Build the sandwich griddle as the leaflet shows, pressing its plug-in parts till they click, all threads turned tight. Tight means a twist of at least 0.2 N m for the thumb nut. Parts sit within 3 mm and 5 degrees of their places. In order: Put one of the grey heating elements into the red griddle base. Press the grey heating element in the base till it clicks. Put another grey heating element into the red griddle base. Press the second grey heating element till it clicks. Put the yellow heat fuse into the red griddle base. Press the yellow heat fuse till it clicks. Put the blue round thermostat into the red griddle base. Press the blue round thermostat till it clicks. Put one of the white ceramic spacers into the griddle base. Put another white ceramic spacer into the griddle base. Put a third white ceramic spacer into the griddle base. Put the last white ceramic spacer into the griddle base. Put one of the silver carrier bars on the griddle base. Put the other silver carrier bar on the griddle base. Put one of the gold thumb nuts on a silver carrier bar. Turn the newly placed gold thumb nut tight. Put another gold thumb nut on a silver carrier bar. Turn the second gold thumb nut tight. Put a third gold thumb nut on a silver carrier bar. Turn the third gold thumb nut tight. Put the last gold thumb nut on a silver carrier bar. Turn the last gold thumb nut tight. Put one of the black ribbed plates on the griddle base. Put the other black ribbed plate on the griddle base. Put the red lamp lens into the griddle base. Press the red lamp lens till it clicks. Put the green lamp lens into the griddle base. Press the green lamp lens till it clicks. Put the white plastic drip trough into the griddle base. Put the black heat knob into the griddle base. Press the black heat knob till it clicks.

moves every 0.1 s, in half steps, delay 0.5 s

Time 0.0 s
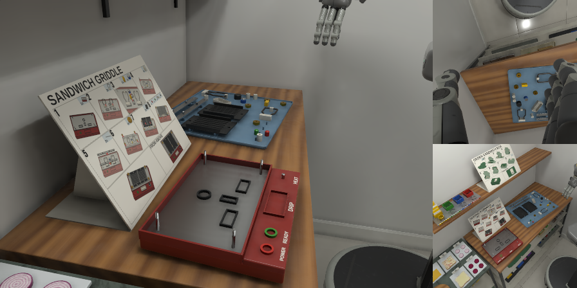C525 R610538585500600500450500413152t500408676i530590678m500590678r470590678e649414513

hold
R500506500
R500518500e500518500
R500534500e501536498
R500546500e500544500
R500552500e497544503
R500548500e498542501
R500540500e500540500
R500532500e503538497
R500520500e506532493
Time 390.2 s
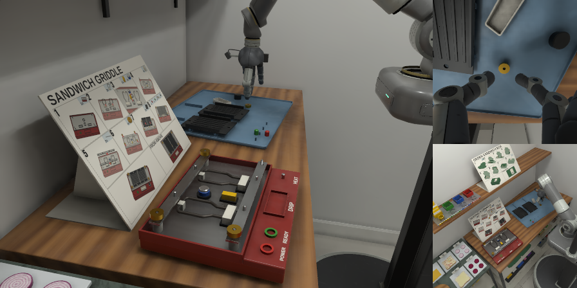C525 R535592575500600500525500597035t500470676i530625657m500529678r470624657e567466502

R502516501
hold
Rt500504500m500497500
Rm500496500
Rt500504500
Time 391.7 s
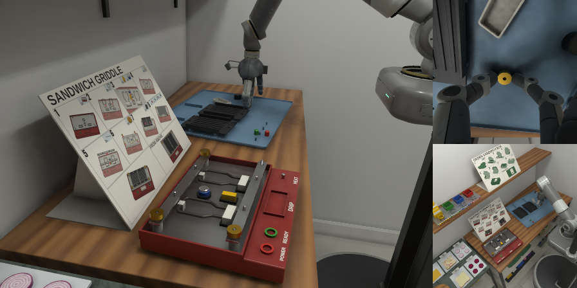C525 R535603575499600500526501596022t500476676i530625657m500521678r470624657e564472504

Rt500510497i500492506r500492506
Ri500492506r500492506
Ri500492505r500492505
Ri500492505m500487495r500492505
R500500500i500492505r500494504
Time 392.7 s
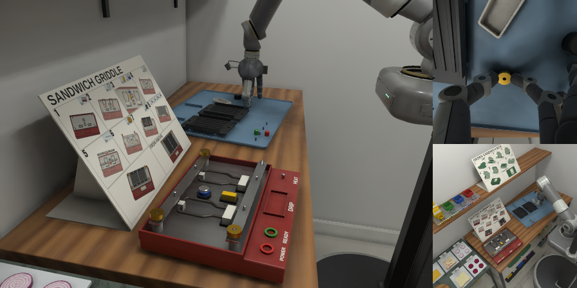C525 R535603575500600500526501596019t500477675i530605672m500519677r470605672e564472504

R497420433500462500500
R497436417501438498500
R498458406501418498500
R496480406499408498500
R497494410498404499500
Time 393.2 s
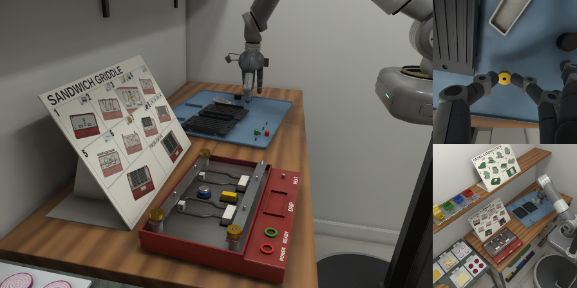C525 R535589570499600500516500599018t500477676i530599675m500519677r470600675e569461498

R498500413498404499500
R496500412500406500500
R497500410500406500500
R497500410501404498500
R498500413501404498500
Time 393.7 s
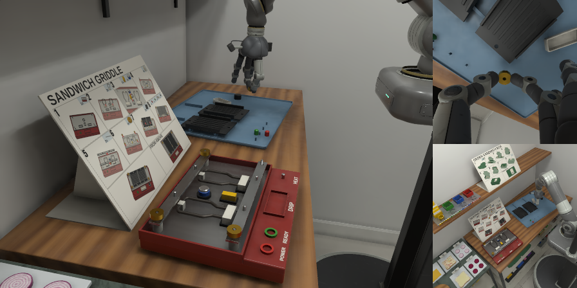C525 R534579545499600500444499583018t500477676i530599675m500519677r470599675e582445488

R499500411498404499500
R496498412498406499500
R496498412500406500500
R496500412500406500500
R498500413500404500500e509492482
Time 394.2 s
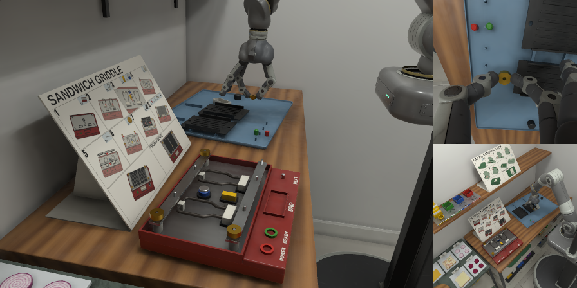C525 R533579523499600501401499514018t500477676i530599675m500519677r470599675e591438483

R498500413500404500500
R497500410500406500500
R496500412500406500500
R496500412501404498500
R498500413501404498500
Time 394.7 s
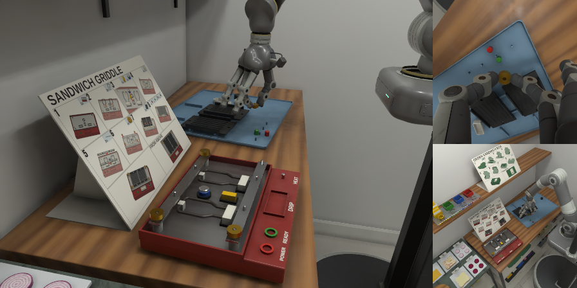C525 R532579499499600500429500429018t500477676i530599675m500519677r470599675e596435479

R498500413498406499500
R497500410498406499500
R496500412500404500500
R496500412500404500500
R496500412498406499500
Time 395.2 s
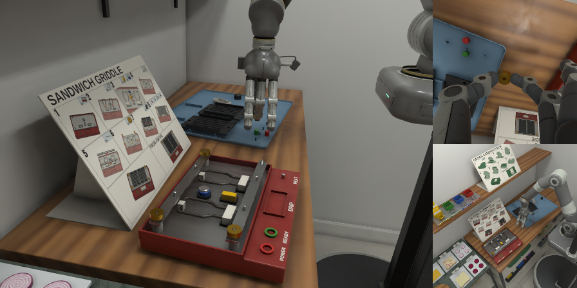C525 R532579474500600501514501401018t500477676i530599675m500519677r470599675e596435476

R498500415498408499500
R499502419500412500500e479514484
R498508429500428500500
R499518442498448499500
R499524465498472501500
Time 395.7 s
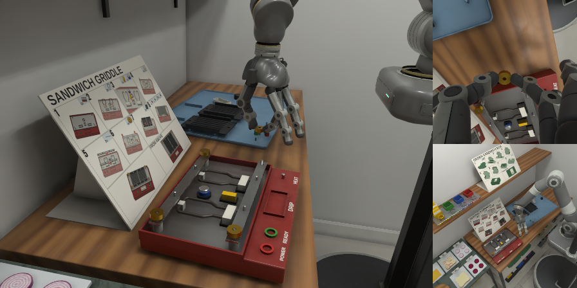C525 R531579450500600501587501451018t500477676i530599675m500519677r470599675e592437474

R501524482
R500514494
R501504498500500500500
hold
hold
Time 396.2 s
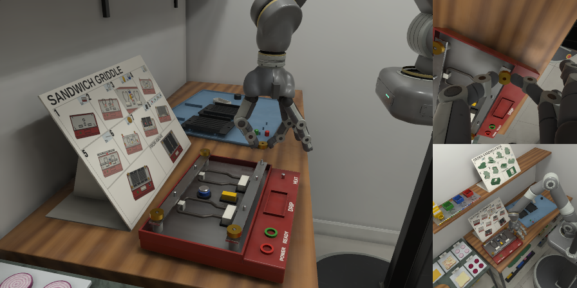C525 R531583430500600500598500518018t500477676i530599675m500519677r470599675e585441470

R500506500
R499514502
R499518502
R500518500
R502512501
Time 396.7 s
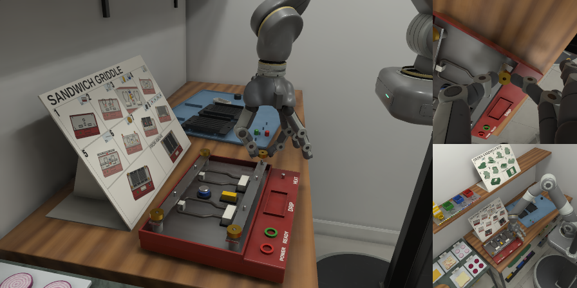C525 R531584429499600500598501518018t500477676i530599675m500519677r470599675e584442470

hold
R500498500500498500500
R500500500
hold
R500500500500508500500
